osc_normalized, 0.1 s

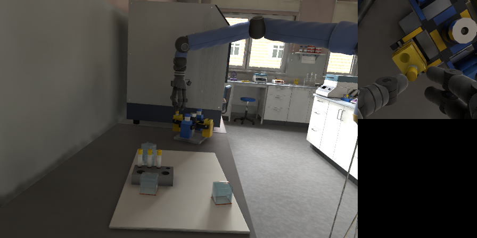R 847 -668 184, -1 4 -100, -45 89 4, 23, tips 0 -24 177, 15 21 178, -15 21 178. Base. Camera 922 786 463, -6 -97 -24, -100 4 7

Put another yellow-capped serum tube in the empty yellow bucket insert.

[0.015, 0.110, 0.031, 0.000, 0.000, 0.000, 0.71, 0.000, 0.000, 0.000, 0.000, 0.000, 0.000, 0.000, 0.000, 0.000, 0.000, 0.000, 0.000]
